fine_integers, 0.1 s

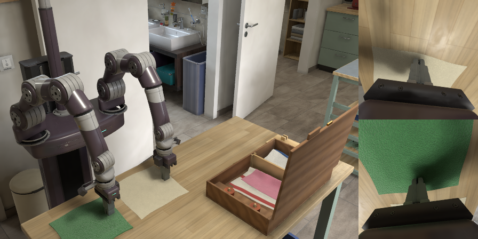R 440 -95 16, 1 1 -100, -100 -3 -1, 3. L 417 197 13, 1 1 -100, 100 3 1, 3. Base. Camera 1372 -585 953, -65 59 -47, 67 74 0
43970,-9472,1626,-22438,21817,-2,348,41711,19672,1341,-21924,-22492,-140,321,0,0,0

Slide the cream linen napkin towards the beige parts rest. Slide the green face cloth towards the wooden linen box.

43935,-9229,1502,-22445,21823,-8,700,41693,19884,1273,-21947,-22516,-97,660,-126,2274,0
